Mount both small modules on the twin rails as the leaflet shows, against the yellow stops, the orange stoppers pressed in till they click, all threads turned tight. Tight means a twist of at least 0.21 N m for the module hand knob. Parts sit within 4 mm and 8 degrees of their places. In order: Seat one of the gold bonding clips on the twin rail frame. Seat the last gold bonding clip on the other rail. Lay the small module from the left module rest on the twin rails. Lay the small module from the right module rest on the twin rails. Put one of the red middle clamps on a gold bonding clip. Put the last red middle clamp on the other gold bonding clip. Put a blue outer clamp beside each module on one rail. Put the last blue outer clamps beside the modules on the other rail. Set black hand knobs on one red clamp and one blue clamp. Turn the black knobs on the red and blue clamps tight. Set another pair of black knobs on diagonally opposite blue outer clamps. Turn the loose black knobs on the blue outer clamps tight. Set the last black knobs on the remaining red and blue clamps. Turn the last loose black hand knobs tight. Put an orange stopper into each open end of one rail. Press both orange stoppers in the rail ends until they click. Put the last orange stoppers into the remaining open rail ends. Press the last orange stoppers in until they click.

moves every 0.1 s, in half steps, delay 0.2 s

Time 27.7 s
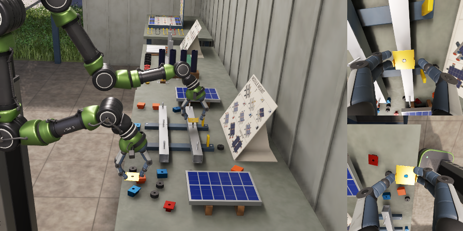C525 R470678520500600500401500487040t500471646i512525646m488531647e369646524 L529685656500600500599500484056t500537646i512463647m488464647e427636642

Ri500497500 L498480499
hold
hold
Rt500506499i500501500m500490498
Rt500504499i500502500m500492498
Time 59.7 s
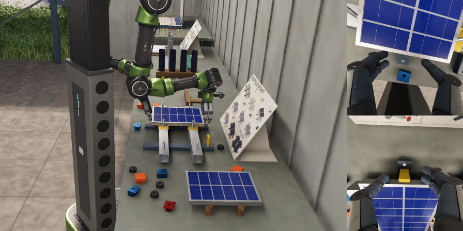C525 R544696681498600500515500401070t500456646i512543647m488542646e464645645 L475695679533594500515495401070t500544645i512457647m488458647e393642757

Lt500501501i500499500
R494502499
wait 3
Rm500499500
Lt500501500
hold
hold
R497502498 L504496500
R501502498t500502499m500499500 L500496500
R505502499 L496496500
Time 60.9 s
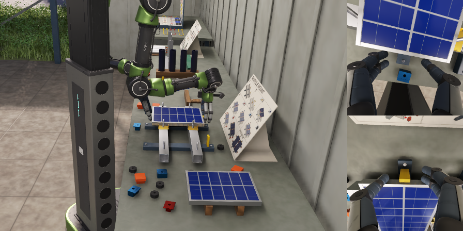C525 R545696681498600499515500401070t500456646i512543647m488542647e464645645 L475695679533594500515495401070t500544646i512457647m488458647e393642757

R510500499 L491496499
R514496499m500500501 L484494500i500501500
R517490499t500499501m500501500 L481492500
R512490500t500498501 L486492501t500499500
R507494500
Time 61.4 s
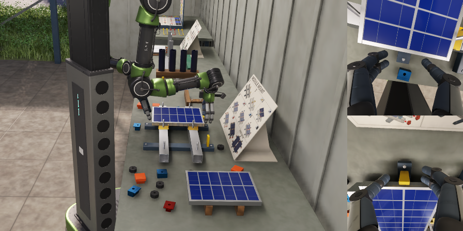C525 R546696681498600499516499401068t500458645i512543647m488542647e466645646 L474694679534594500515495401071t500545646i512456647m488458647e393641758

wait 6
L497500501
hold
hold
R501480503 L496476502
R503460507503496499500 L498450511500496500500
